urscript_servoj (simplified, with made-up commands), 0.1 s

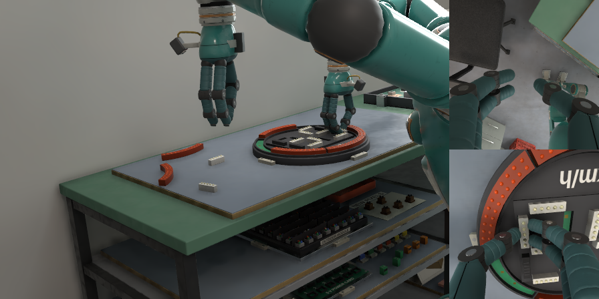R joints 110 100 -77 138 101 -77 4, 372 -266 54, 2 7 -100, 53 85 7, 7, tips 0 -12 145, 12 12 147, -12 12 146. L joints 150 95 -95 105 -66 106 -49, 450 345 239, 1 5 -100, 0 -100 -5, 24, tips 0 21 145, 12 -20 146, -12 -20 146. Torso joints 354. Base. Camera 85 1278 463, 35 -89 -27, -93 -34 -9
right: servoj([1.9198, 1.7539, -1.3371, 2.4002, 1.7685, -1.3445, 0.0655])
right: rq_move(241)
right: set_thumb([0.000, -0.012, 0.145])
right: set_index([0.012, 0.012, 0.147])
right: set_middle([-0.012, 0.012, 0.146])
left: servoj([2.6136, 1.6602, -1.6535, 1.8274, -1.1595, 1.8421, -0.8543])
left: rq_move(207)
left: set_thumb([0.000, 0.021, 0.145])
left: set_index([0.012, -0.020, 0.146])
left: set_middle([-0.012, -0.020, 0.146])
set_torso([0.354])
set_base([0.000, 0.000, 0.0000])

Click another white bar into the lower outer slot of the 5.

right: rq_move(239)
right: set_thumb([0.000, -0.013, 0.145])
right: set_index([0.012, 0.013, 0.147])
right: set_middle([-0.012, 0.014, 0.146])
left: rq_move(208)
set_base([0.000, 0.000, -0.0004])
